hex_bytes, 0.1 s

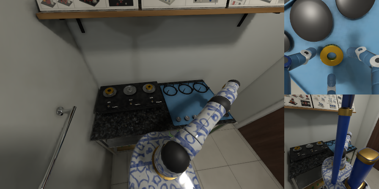R 635 714 480, 0 100 -1, -65 1 76, 65, tips 0 -40 147, 35 20 147, -35 20 147. Base. Camera 761, 0 76 65, 100 0 0

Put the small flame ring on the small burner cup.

8067FF8108008008008AD800800800800800800800800800800800800
